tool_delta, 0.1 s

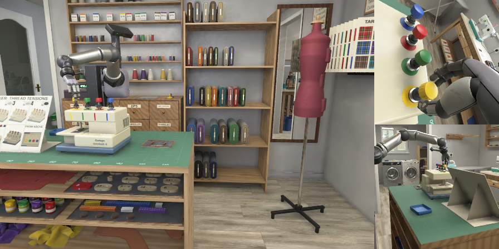R -558 125 1231, 1 100 0, 61 0 -80, 36, tips 13 15 104, 20 63 105, 5 64 105, -8 33 55. Base. Camera 388, 0 21 98, 100 0 0

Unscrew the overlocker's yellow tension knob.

R501500501500500564501t500500500i500500500m500500500r500500499
